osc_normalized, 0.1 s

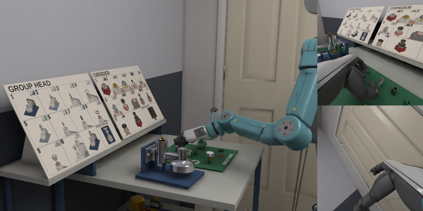R 311 -464 362, 94 33 -2, 32 -89 32, 96, tips 15 -12 123, 21 106 124, 4 106 125. L 521 376 53, 72 -26 -64, -34 -94 0, 14, tips 18 -27 107, 18 -67 108, 6 -44 74. Base. Camera -304 1555 485, 62 -76 -19, -78 -63 1

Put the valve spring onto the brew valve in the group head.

[0.000, 0.000, 0.000, 0.000, 0.000, 0.000, -1.00, 0.000, 0.000, 0.000, 0.000, 0.000, 0.000, 0.000, 0.000, 0.000, 0.000, 0.000, 0.000, 0.000, 0.000, 0.000, 0.72, 0.000, 0.000, 0.000, 0.000, 0.000, 0.000, 0.000, 0.000, 0.000, 0.000, 0.000, 0.000]
